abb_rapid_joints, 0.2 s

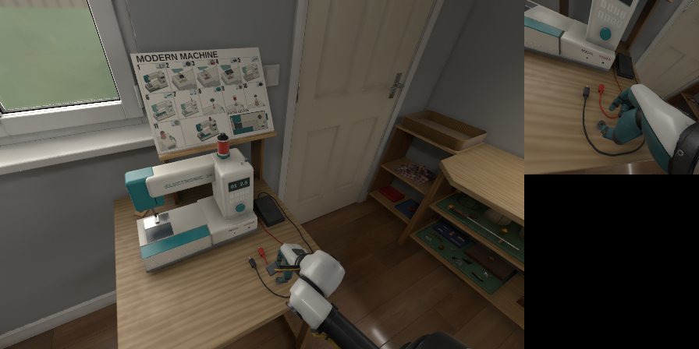R joints -19 27 127 4 -64 50, 373 -321 773, 14 17 -98, 89 -45 5, 20, tips 15 22 124, 15 72 126, 6 43 74, -10 40 66, -22 39 59. Torso joints 302. Base. Head -33 34. Camera 98 -52 1415, 66 -45 -61, -54 -84 4
MoveAbsJ [-19.3,27.1,127.0,4.5,-63.8,50.1], vmax, fine, tool0;
g_MoveTo 20.2;
Set_thumb [14.9,22.2,124.2];
Set_index [15.5,71.6,125.7];
Set_middle [6.2,43.2,74.1];
Set_ring [-9.9,40.5,66.0];
Set_little [-21.6,38.8,59.4];
Set_torso [301.7];
Set_base [0.0,0.0,0.0];
Set_head [-32.9,34.0];

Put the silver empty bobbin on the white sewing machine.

MoveAbsJ [-19.9,26.3,126.4,4.0,-62.5,49.1], vmax, fine, tool0;
g_MoveTo 20.1;
Set_thumb [15.1,22.1,124.2];
Set_index [15.4,71.7,125.7];
Set_middle [6.0,43.4,73.8];
Set_ring [-9.9,40.5,66.2];
Set_little [-20.8,38.6,59.8];
Set_head [-32.7,34.0];
